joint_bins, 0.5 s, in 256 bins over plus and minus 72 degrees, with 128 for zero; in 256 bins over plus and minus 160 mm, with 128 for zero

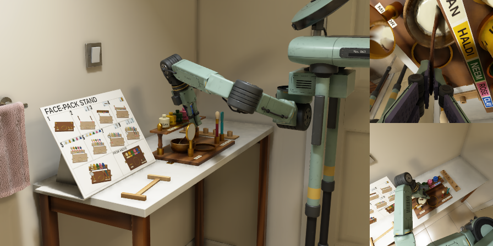R joints -83 107 75 104 47 105 90, 577 142 926, -24 -29 -93, 86 -51 -6, 4. Torso joints 544. Base. Camera -208 1742 1324, 45 -87 -22, -89 -46 0

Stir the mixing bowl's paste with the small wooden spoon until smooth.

128 124 125 128 128 127 133 0 128 128 128 128
